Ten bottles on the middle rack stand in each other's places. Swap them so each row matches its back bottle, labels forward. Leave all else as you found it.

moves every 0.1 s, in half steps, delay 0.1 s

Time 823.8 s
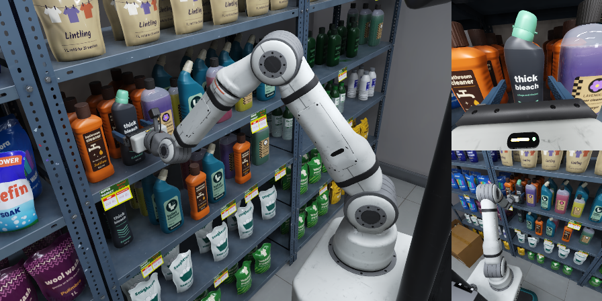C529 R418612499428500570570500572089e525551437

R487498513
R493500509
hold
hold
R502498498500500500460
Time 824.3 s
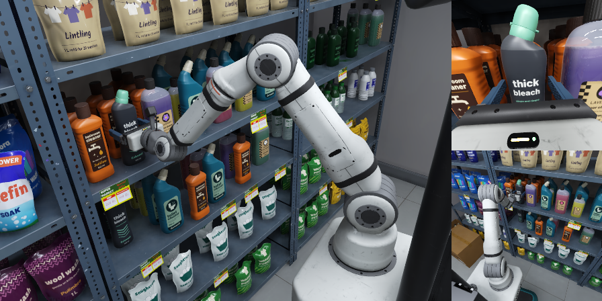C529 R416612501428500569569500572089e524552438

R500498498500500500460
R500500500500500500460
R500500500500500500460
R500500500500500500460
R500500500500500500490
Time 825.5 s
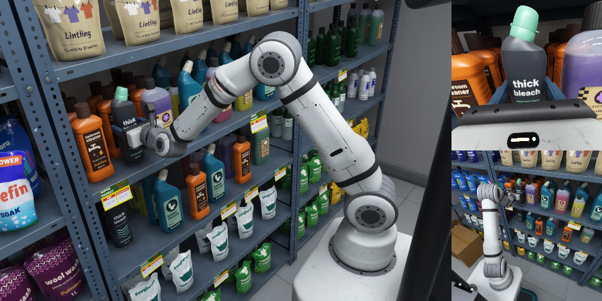C529 R416610501428500569569500572070e526551437

hold
hold
hold
R517496483
R535496465
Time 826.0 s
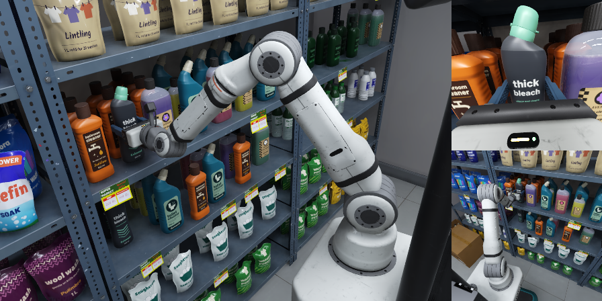C529 R417610500428500569569500572070e526550437

R556494445
R565496437
R570510428
R566530424
R549560434
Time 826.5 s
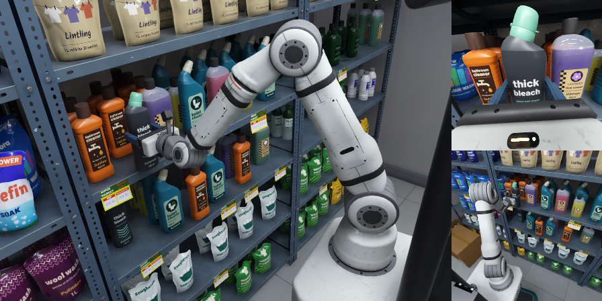C529 R433612484428500569569500572070e536544429

R526586448
R503606464
R492612473
R486612479
R484612479
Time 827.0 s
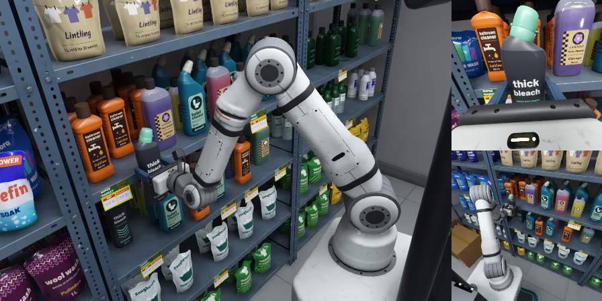C529 R435636475428500570570500572070e522552428

R484610481
R484610481
R484608481
R484610481
R483610483
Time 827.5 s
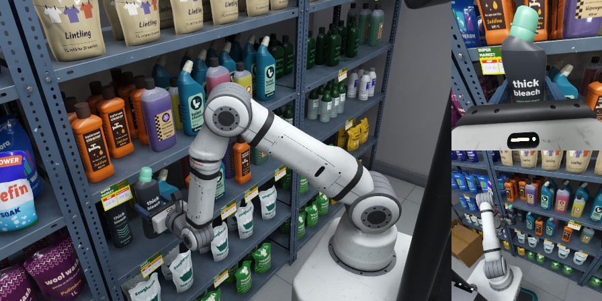C529 R429668469428500570570500572070e495579426

R479608488
R470604498
R459596513
R441570537
R428542556
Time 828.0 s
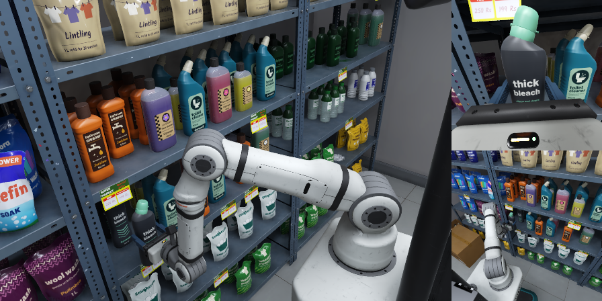C529 R419694471428500570570500572070e484604428

R431514564
R441500559
R450492548
R461494539
R472500528
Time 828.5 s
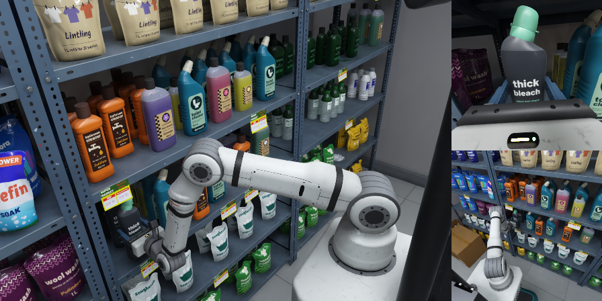C529 R405697484428500570570500572070e483611436

R482504520
R491508509
R498510504
R500504500
hold
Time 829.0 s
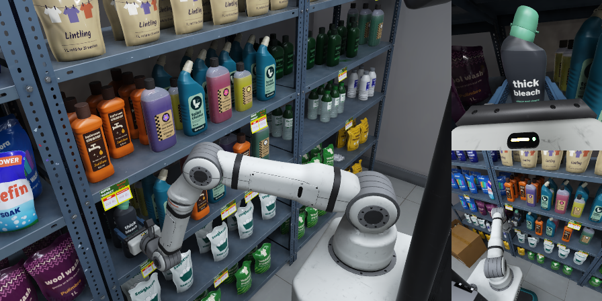C529 R402699488428500570570500572070e483616439

hold
R502500500500500500519
hold
hold
hold
R500502500
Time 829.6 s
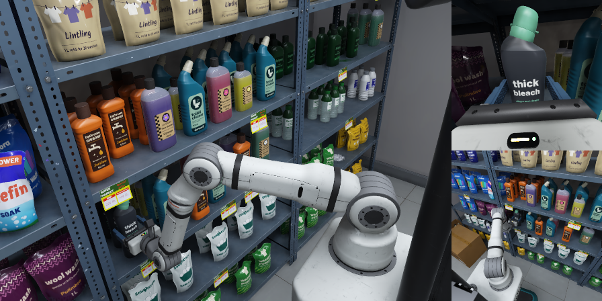C529 R402699488428500570570500572089e483616439

hold
hold
hold
hold
hold
R517498485
